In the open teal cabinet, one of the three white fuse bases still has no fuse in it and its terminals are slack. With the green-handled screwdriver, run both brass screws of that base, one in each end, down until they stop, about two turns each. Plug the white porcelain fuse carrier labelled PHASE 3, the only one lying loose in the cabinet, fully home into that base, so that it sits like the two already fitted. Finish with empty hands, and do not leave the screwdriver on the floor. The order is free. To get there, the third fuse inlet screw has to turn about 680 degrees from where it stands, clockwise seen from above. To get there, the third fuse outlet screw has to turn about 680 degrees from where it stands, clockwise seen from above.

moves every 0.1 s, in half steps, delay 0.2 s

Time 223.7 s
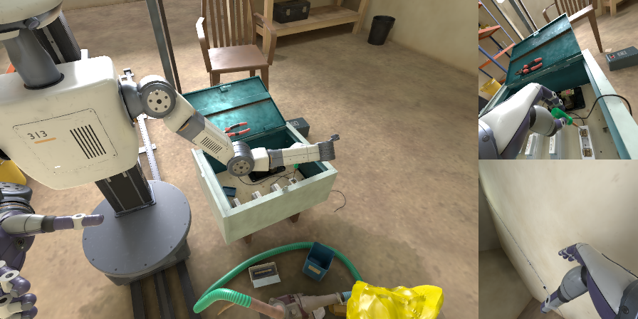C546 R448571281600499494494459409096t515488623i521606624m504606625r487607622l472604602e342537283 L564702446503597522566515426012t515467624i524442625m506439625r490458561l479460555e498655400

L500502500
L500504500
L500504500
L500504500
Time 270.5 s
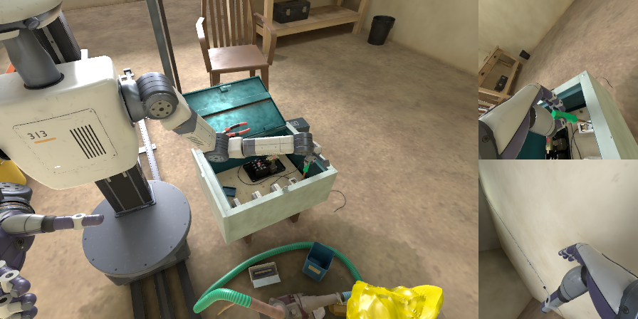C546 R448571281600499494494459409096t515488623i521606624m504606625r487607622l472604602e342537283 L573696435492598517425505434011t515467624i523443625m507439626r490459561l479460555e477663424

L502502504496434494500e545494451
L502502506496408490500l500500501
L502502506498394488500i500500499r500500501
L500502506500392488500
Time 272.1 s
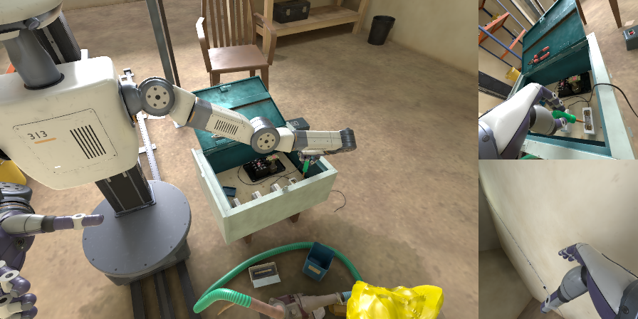C546 R448571281600499494494459409096t515488623i521606624m504606625r487607622l472604602e342537283 L572698437492600502578507437011t515467625i524443625m507439626r490459562l478460556e518631404

L496506498494506502500r500500499l501500499
L496506498494506502500m500505498
L498506498494506502500t499494499r500500498
L500508500494506502500l500500499
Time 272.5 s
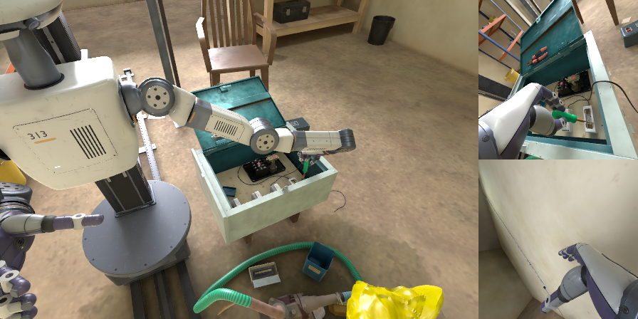C546 R448571281600499494494459409096t515488623i521606624m504606625r487607622l472604602e342537283 L572699437491600498575506434011t515467624i524443625m507439626r490459561l479460556e516633404

L500510500m499505498l500500499
L500512500t500493498r499499498l500500499
Lt501492498i499502500m499506498l500499498
L500506500t501491498r500499498
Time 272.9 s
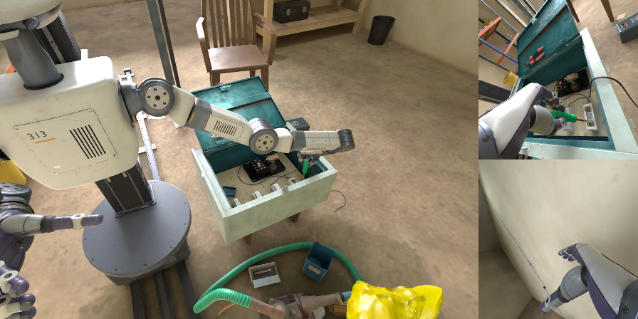C546 R448571281600499494494459409096t515488623i521606624m504606625r487607622l472604602e342537283 L572700436490599495573504432010t515467625i524444625m507440626r490459560l479460554e517632405

Lm500507497r500499498l500499498
Li500502499r500499498
Lt500492497
Ll500500499
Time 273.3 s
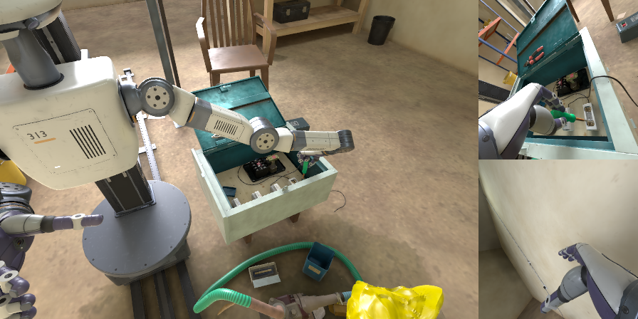C546 R448571281600499494494459409096t515488623i521606624m504606625r487607622l472604602e342537283 L572700436490599495573504432009t515466625i523444625m506440626r490458557l478459552e517632405

hold
L498498500
L498494500500502500500
L502494500496508504500
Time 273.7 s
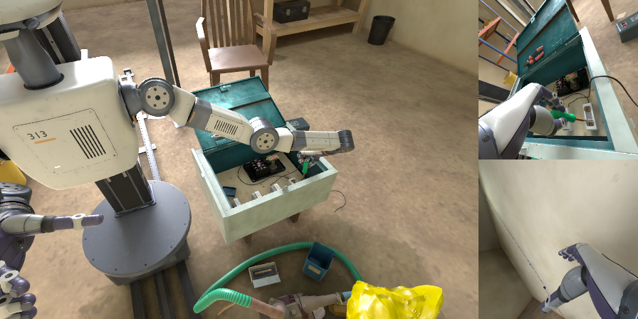C546 R448571281600499494494459409096t515488623i521606624m504606625r487607622l472604602e342537283 L572700436490599495573504432010t515467624i523444624m506440626r490457556l478459551e517632405

L506496502494516508500
L506498502494520510500
L504500502494520510500
L504500502496512506500
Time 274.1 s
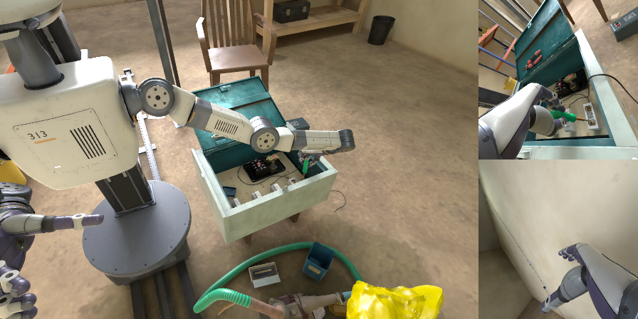C546 R448571281600499494494459409096t515488623i521606624m504606625r487607622l472604602e342537283 L572699437486599493567505426010t515467624i523444624m506440626r490457556l478459551e517631405

L502500500
hold
hold
hold
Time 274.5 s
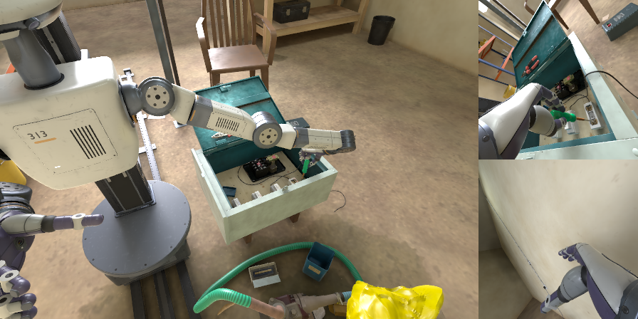C546 R448571281600499494494459409096t515488623i521606624m504606625r487607622l472604602e342537283 L572699437482598492562505421010t515467624i523444624m506440626r490457556l478459551e519627406

Lt499491498m500505498r500500499
hold
Le500496512
hold
hold
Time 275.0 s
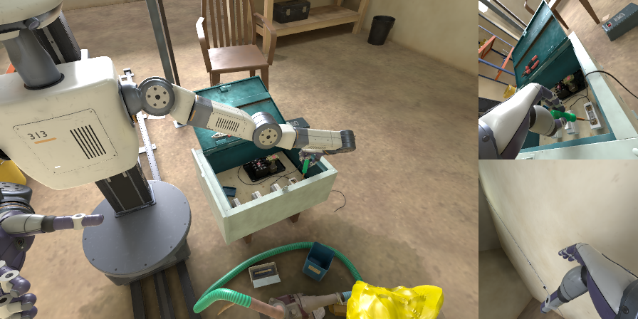C546 R448571281600499494494459409096t515488623i521606624m504606625r487607622l472604602e342537283 L572700436482598492562505422010t515467625i523444624m507439626r490457556l478459551e519627407

L502500498498502500500e500498512
L502498500e500496516
Le500496514
hold
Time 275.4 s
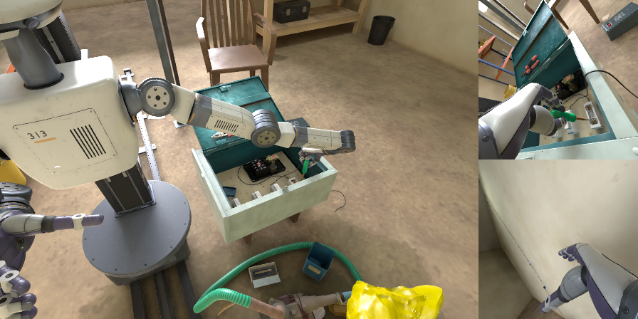C546 R448571281600499494494459409096t515488623i521606624m504606625r487607622l472604602e342537283 L573700436482598492561505421010t515466625i523444624m507439626r490457556l478459551e519627408

hold
Le502494510
hold
Le504492510
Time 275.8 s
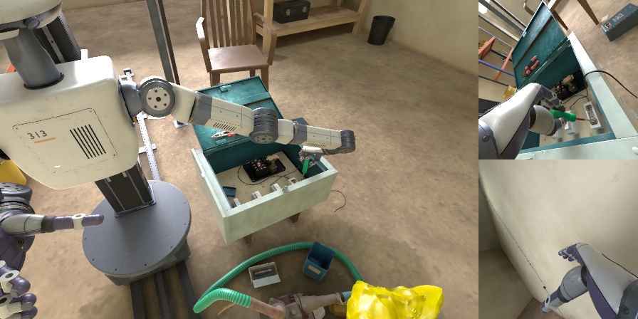C546 R448571281600499494494459409096t515488623i521606624m504606625r487607622l472604602e342537283 L573700436482598492561505421010t515466625i523444624m507439626r490457556l478459551e519626410

L500502496
L498504496
L498510494
L498512498
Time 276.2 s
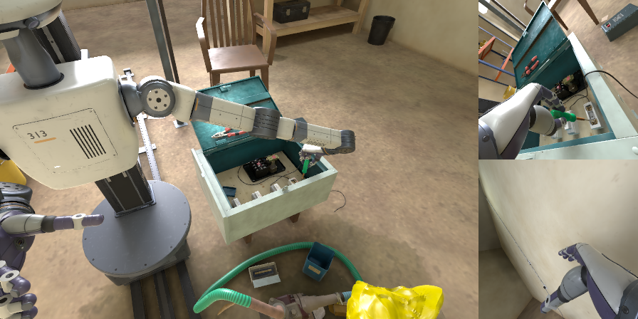C546 R448571281600499494494459409096t515488623i521606624m504606625r487607622l472604602e342537283 L573700436482598492561505421010t515466625i523444624m507439626r490457556l478459551e519626411

L498510500e515484474
L498506502e513482476
L500504500e504494492
L500504500e492510514
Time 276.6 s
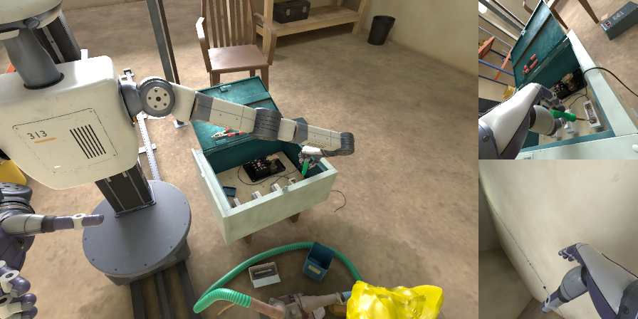C546 R448571281600499494494459409096t515488623i521606624m504606625r487607622l472604602e342537283 L572702436481598492561505421010t515466625i523444624m507439626r490457556l478459551e520624408

L498504500e491514518
Le496506510
hold
hold
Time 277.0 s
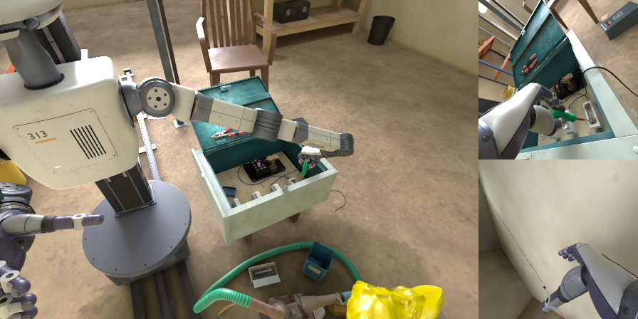C546 R448571281600499494494459409096t515488623i521606624m504606625r487607622l472604602e342537283 L572703436482598492561505421010t515466625i523444624m507439626r490457556l478459551e520625409

L502494504496510500500
L502490506496520502500
L502490506498528502500
L504496496498532502500
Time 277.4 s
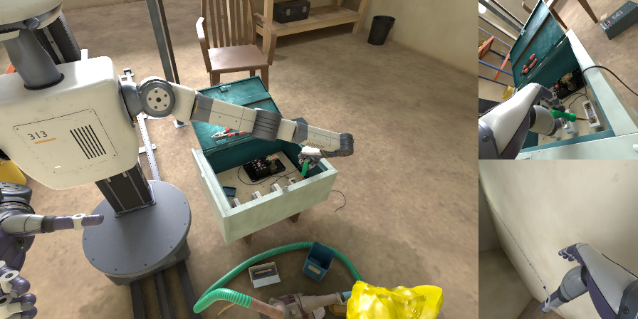C546 R448571281600499494494459409096t515488623i521606624m504606625r487607622l472604602e342537283 L572702436482598491559504419010t515466625i523444624m507439626r490457556l478459551e519626412

L502500494498528502500
L500502496500522500500
L500502500500512500500
hold
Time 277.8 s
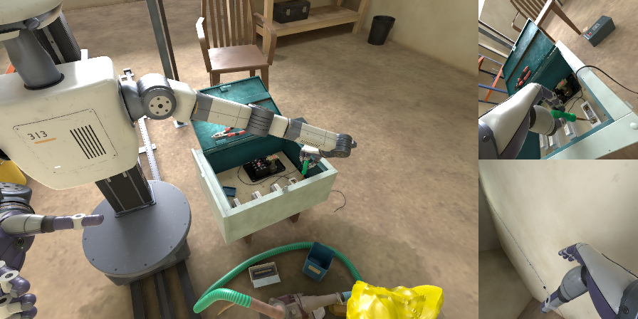C546 R448571281600499494494459409096t515488623i521606624m504606625r487607622l472604602e342537283 L572701436478597494540504408010t515466625i523444624m507439626r490457556l478459551e514629423

hold
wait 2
Lt499492498i499503499
L502504500
L502506500
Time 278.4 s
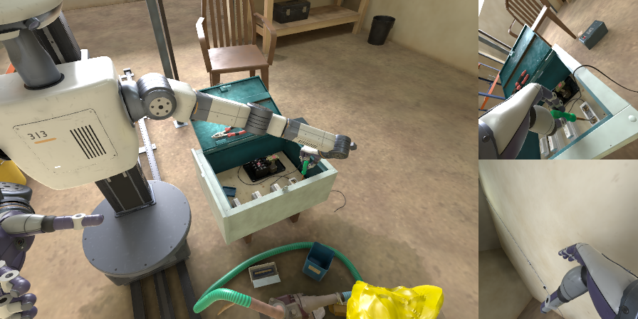C546 R448571281600499494494459409096t515488623i521606624m504606625r487607622l472604602e342537283 L572701436478597495536504407010t515466625i523444624m507439626r490457556l478459551e514630424

L500508500
L500506500
hold
L500502500
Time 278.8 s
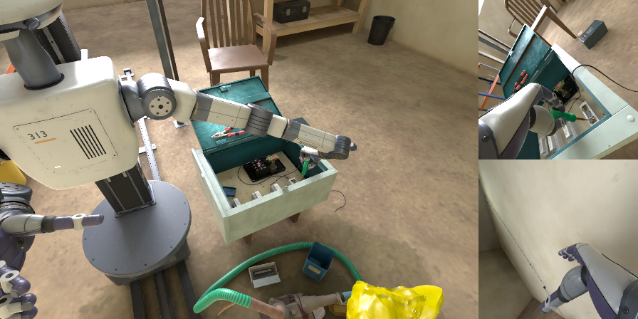C546 R448571281600499494494459409096t515488623i521606624m504606625r487607622l472604602e342537283 L573703436478597495536504407010t514467625i523445624m507439626r490457556l478459551e514630422

hold
hold
L500502500500512500500
L500502498500530500500
L498500496500552500500
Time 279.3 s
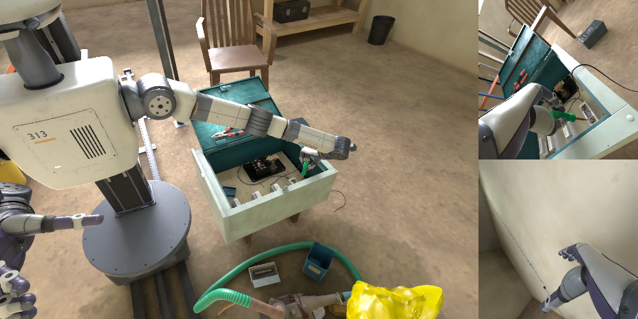C546 R448571281600499494494459409096t515488623i521606624m504606625r487607622l472604602e342537283 L573703436478598496534504406010t514467625i523445624m507439626r490457556l478459551e514630423

L498500494500570500500
L498502494500582500500
L498500494500584500500t501492497i500502499
L496500496498582500500
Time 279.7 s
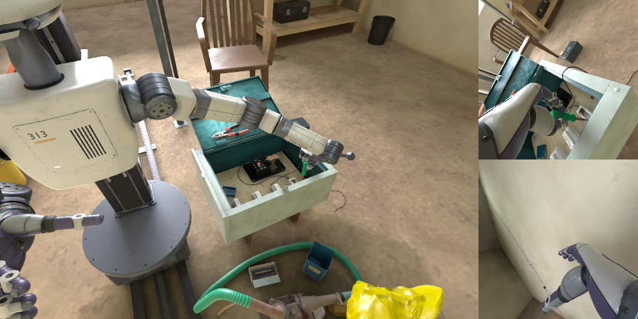C546 R448571281600499494494459409096t515488623i521606624m504606625r487607622l472604602e342537283 L573703436479598507488504401010t514467625i523445624m507439626r490457556l478459551e507629437

L494500496498582500500
L494500496500582500500
L494500496500580500500
L496500498498562500500e453496545
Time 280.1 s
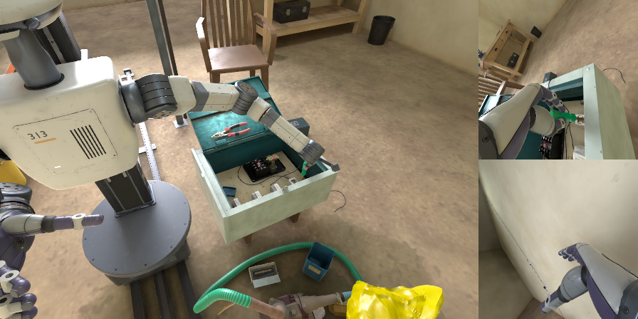C546 R448571281600499494494459409096t515488623i521606624m504606625r487607622l472604602e342537283 L572703435486597517434504425010t515467624i523445624m507439626r490457556l478459551e499623452

L498500500498542500500e455516529
L500500502500520498500
hold
hold
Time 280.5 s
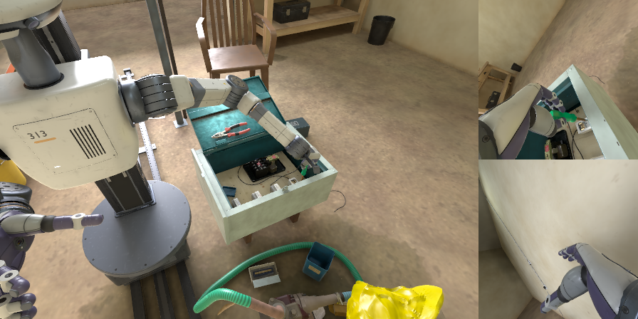C546 R448571281600499494494459409096t515488623i521606624m504606625r487607622l472604602e342537283 L572703435492597521413504451010t515467624i523445624m507439626r490457556l478459551e492623458

hold
L498500500498514500500e484510508
L498500498500530502500e466518515
L496502500500556500500e441526524
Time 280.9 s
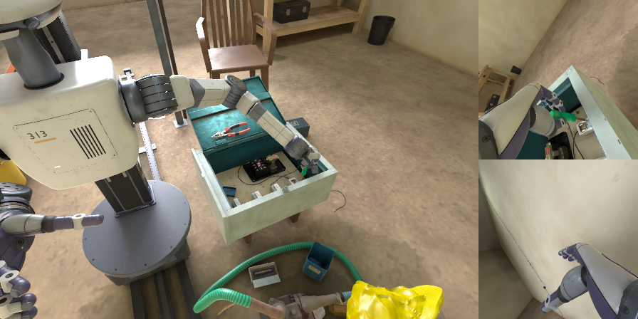C546 R448571281600499494494459409096t515488623i521606624m504606625r487607622l472604602e342537283 L572703435493598521412504452010t515467624i523445624m507439626r490457556l478459551e491623458

L496502498498578500500e427526530
L492500502500588500500e427516532
L494498504500588498500e445496530
L496498504498572498500e473480523
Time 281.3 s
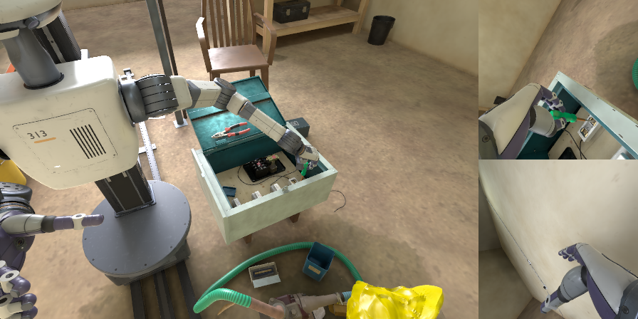C546 R448571281600499494494459409096t515488623i521606624m504606625r487607622l472604602e342537283 L571703434501598522400503494010t515467624i523445624m507439626r490457556l478459551e481627463

L498500504498556498500e501458520
L498500500498548500500e527434519
L498500502500546500500e528442513
L498498504500542500500e516470504
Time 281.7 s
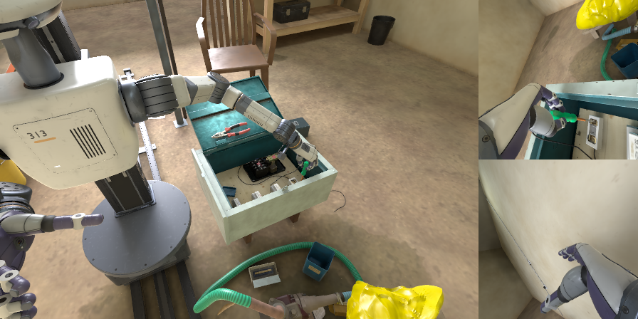C546 R448571281600499494494459409096t515488623i521606624m504606625r487607622l472604602e342537283 L570703435513598518411503545010t515467624i523445624m507439626r490457556l478459551e477620469

L498500504500540500500e502496500
L500500504500540500500e490522496
L500500502500540500500e482552487
L500500502500550500500e479578473
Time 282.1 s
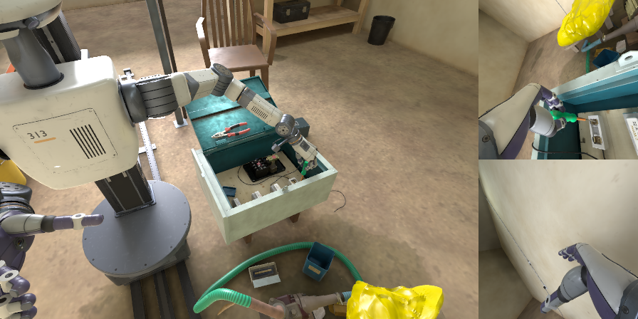C546 R448571281600499494494459409096t515488623i521606624m504606625r487607622l472604602e342537283 L571703435517597514428503569010t515467624i523445624m507439626r490457556l478459551e478618469

L498500502500564500500e495580460
L498502504500576500500
L498502504500586500500
L500502504500584500500
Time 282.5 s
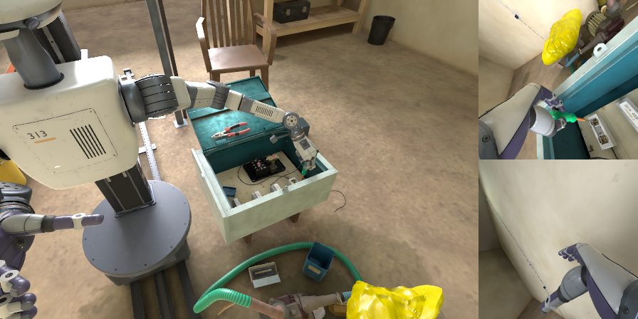C546 R448571281600499494494459409096t515488623i521606624m504606625r487607622l472604602e342537283 L570703436521598507456503590010t515467624i523445624m507439626r490457556l478459551e475629464

L502500504500566500500
L502500504500542500500
L500500504502520502500
L500500502
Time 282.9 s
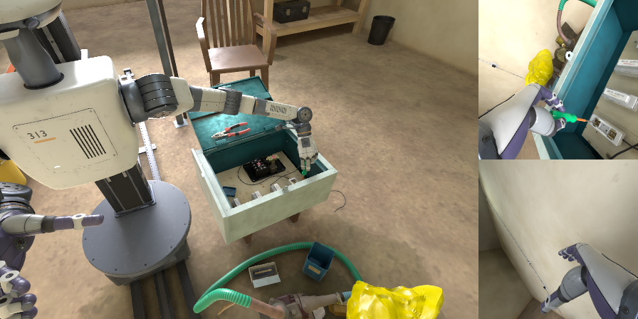C546 R448571281600499494494459409096t515488623i521606624m504606625r487607622l472604602e342537283 L570703436522597495506504600009t515467624i523445624m507439626r490457556l478459551e488631456

hold
hold
L500492500
L500486500500498500500
L500486500500486500500
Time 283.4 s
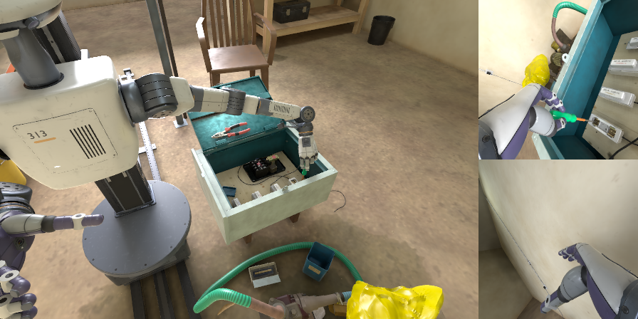C546 R448571281600499494494459409096t515488623i521606624m504606625r487607622l472604602e342537283 L570703436521598494512504599010t515467624i523445624m507439626r490457556l478459551e491630454

L500490498500468498500
L500488496498440498500
L498484494498420498500
L498486494498414496500e415514538
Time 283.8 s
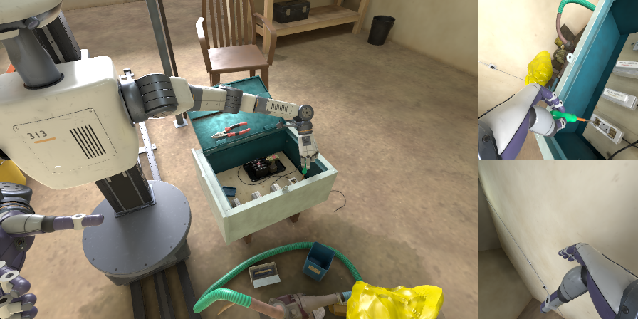C546 R448571281600499494494459409096t515488623i521606624m504606625r487607622l472604602e342537283 L570700436522597498496503600010t515467624i523445624m507439626r490457556l478459551e483631459

L500494492498416494500e425524520
L500498490496430494500e442534502
L500498490498448494500e458538489
L500498494500470496500e474532485
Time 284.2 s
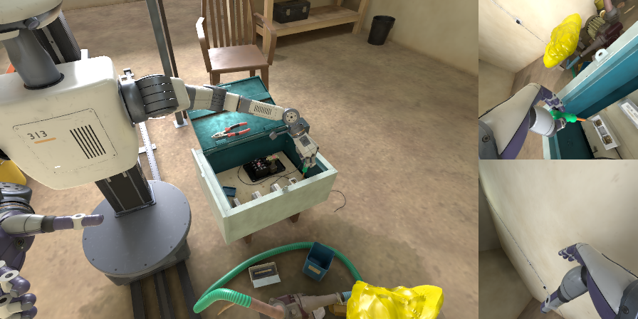C546 R448571281600499494494459409096t515488623i521606624m504606625r487607622l472604602e342537283 L570698435522597510440505580010t515467624i523445624m507439626r490457556l478459551e468635464

L500500498500486498500
hold
hold
L500500500500498500500
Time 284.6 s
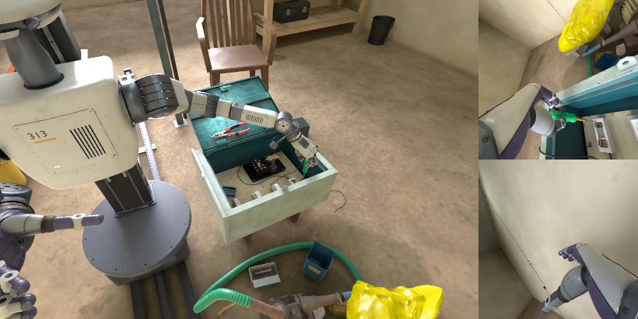C546 R448571281600499494494459409096t515488623i521606624m504606625r487607622l472604602e342537283 L570698434522597514426507567010t515467624i523445624m507439626r490457556l478459551e465639462

L502500498500486502500
L502502496500470502500
L504502496500450500500
L504502496500430500500
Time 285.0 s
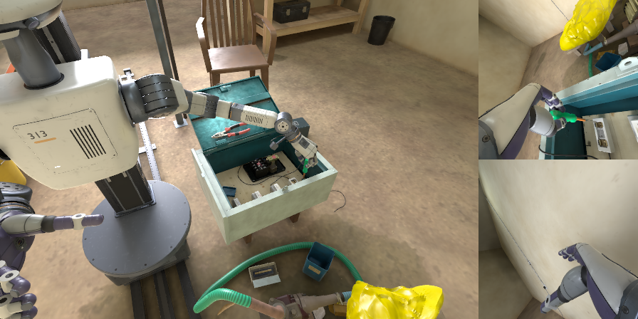C546 R448571281600499494494459409096t515488623i521606624m504606625r487607622l472604602e342537283 L571698434520597515422507562010t515467624i523445624m507439626r490457556l478459551e464641461

L508502494500418500500e493590406
L510502496500410500500e509588386
L510502498502406500500e527572383
L510502500502406500500e545550389
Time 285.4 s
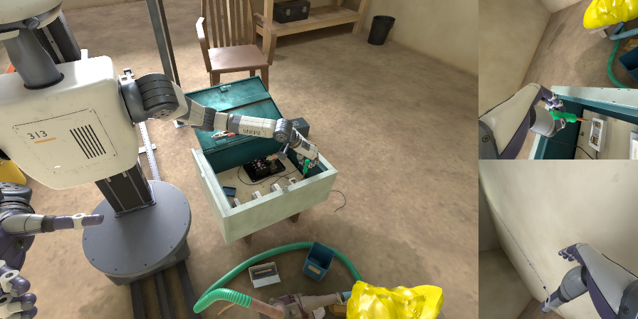C546 R448571281600499494494459409096t515488623i521606624m504606625r487607622l472604602e342537283 L571699434510597522402507516010t515467624i523445624m507439626r490457556l478459551e463657444

L510502500502406500500
L510502500502406502500
L508504502502408502500
L508504504502406502500
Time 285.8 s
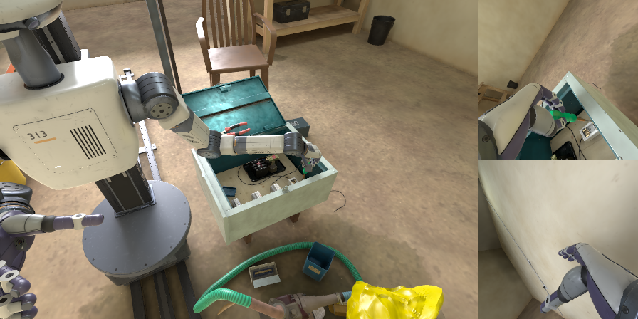C546 R448571281600499494494459409096t515488623i521606624m504606625r487607622l472604602e342537283 L573699434495597524413507452010t515467624i523445624m507439626r490457556l478459551e474664422

L506502508502406502500
L506502508500406500500
L502502508500406500500
L502502508500408502500
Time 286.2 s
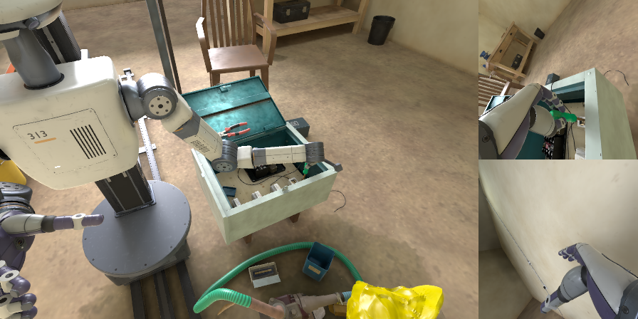C546 R448571281600499494494459409096t515488623i521606624m504606625r487607622l472604602e342537283 L574700435481597515461507408010t515467624i523445624m507439626r490457556l478459551e492659406

L500502508500424502500
L500500506500446502500
L498500502500470502500
L500500500500488500500
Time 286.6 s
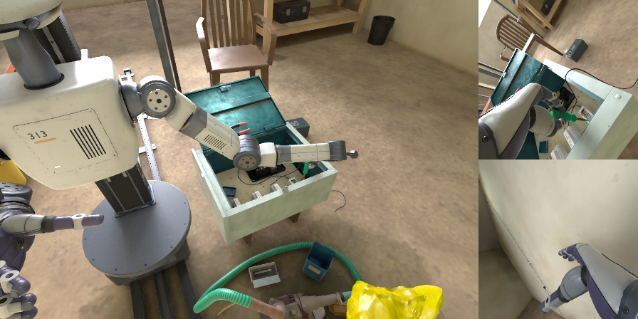C546 R448571281600499494494459409096t515488623i521606624m504606625r487607622l472604602e342537283 L574701436476597503515506401010t515467624i523445624m507439626r490457556l478459551e506647401

hold
hold
L498502500500492500500
L496504500500482500500
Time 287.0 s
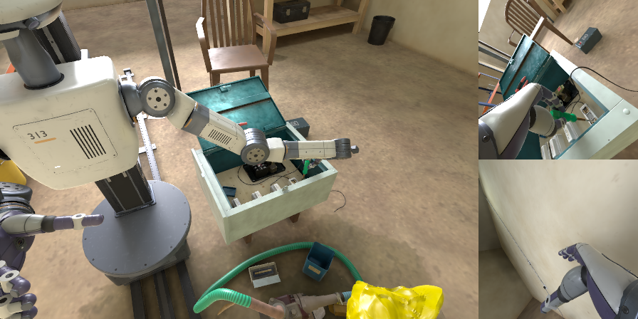C546 R448571281600499494494459409096t515488623i521606624m504606625r487607622l472604602e342537283 L573701436476597499528507404010t515467624i523445624m507439626r490457556l478459551e511642402

L496504500500476502500
L498504500500478502500
L498502500500486500500
hold
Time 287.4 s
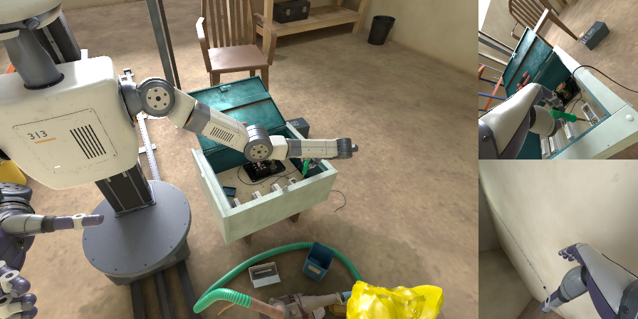C546 R448571281600499494494459409096t515488623i521606624m504606625r487607622l472604602e342537283 L573702436475597496540507409010t515467624i523445624m507439626r490457556l478459551e516634403

hold
hold
L502502502
hold
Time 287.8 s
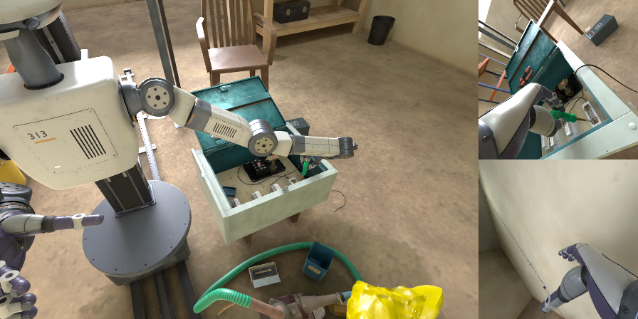C546 R448571281600499494494459409096t515488623i521606624m504606625r487607622l472604602e342537283 L573702436476597495544507410010t515467624i523445624m507439626r490457556l478459551e516633403

L502504500
hold
L500504500
L500504500
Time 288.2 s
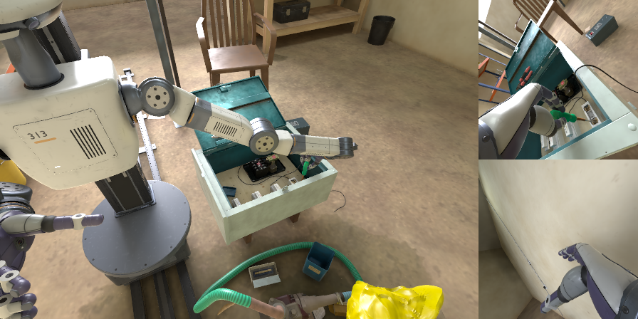C546 R448571281600499494494459409096t515488623i521606624m504606625r487607622l472604602e342537283 L573703436476597496544507410010t515467624i523445624m507439626r490457556l478459551e517632404

hold
hold
hold
L500502498498514500500
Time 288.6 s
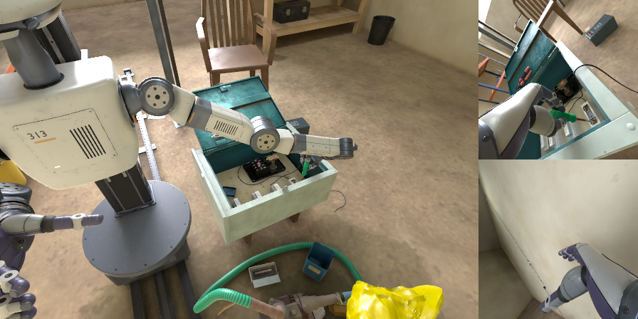C546 R448571281600499494494459409096t515488623i521606624m504606625r487607622l472604602e342537283 L573703436476597496544507410009t515467624i523445624m507439626r490457556l478459551e518630404

L500502498498530500500
L498504496500548500500
L498504494502564500500
L498502492500576500500
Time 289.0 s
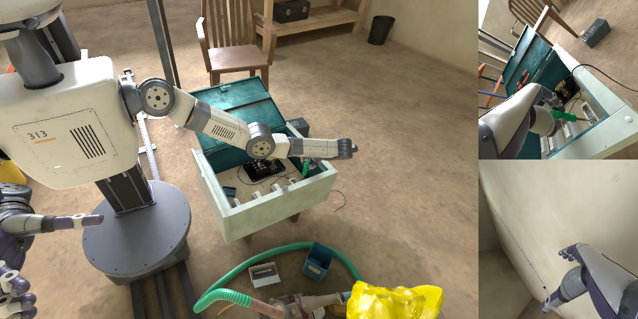C546 R448571281600499494494459409096t515488623i521606624m504606625r487607622l472604602e342537283 L573703436475597497535506406009t515467624i523445624m507439626r490457556l478459551e513638402

L496504492500584500500
L496504494500588500500e405568545
L494504494500590500500
L494504494500590500500t501492499m499507498
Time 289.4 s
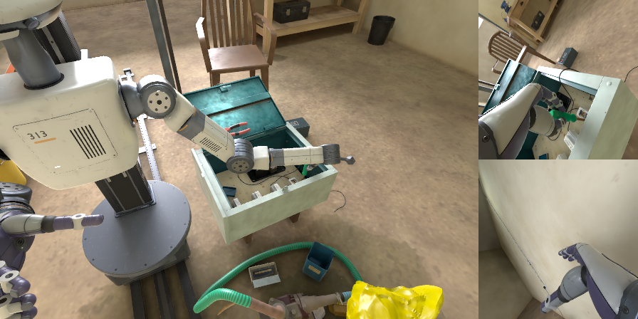C546 R448571281600499494494459409096t515488623i521606624m504606625r487607622l472604602e342537283 L573703435478597511477506403009t515467624i523445624m507439626r490457556l478459551e492659406

L492502494500590500500
L490504496500590500500e420514582
L490504498500588500500e427498590
L490504500498590500500e435484598
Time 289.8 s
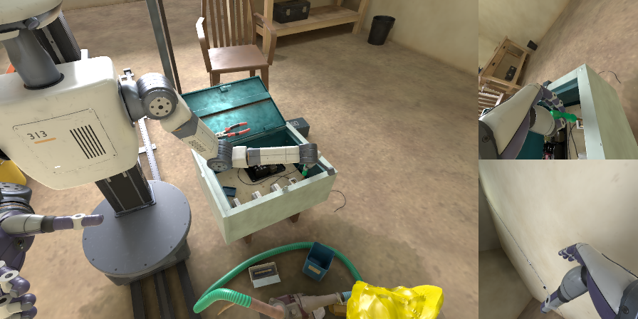C546 R448571281600499494494459409096t515488623i521606624m504606625r487607622l472604602e342537283 L572703434489597523424506436009t515467625i523445624m506440626r490457556l478459551e474665420

L492504502498590500500e447470602
L492504502498588500500e461452609
L492504502498588500500
L492504504498586500500
